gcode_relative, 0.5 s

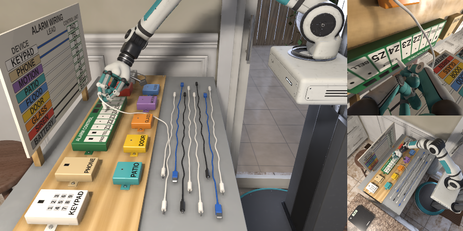R 764 7 930, 43 52 -73, 74 26 62, 15, tips 0 31 90, 6 1 141, -1 -6 126, -7 6 143, 16 6 107. Base. Camera 472 915 1377, 4 -87 -49, -100 -4 -1

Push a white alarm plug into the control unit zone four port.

G91 G1 X-2.3 Y-1.7 Z12.7 A10.6 B-6.2 C1.1 S17.8
